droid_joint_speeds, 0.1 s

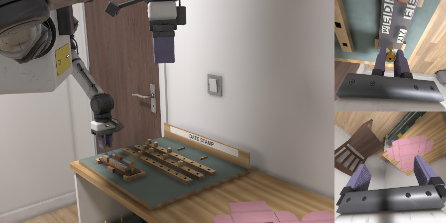R joints 139 75 -120 126 -70 97 -131, 365 -367 1400, 0 0 -100, 0 100 0, 94. L joints -48 72 -14 121 35 -50 170, 141 430 934, 0 0 -100, -83 -55 0, 21. Torso joints 662. Base. Camera 332 -1241 1513, 4 96 -26, 100 -5 -4

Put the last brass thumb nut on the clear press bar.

[0.00, 0.00, 0.00, 0.00, 0.00, 0.00, 0.00, 0.00, -0.04, -0.10, 0.09, -0.01, 0.01, -0.06, -0.10, 1.00, -0.002, 0.000, 0.000, 0.00]
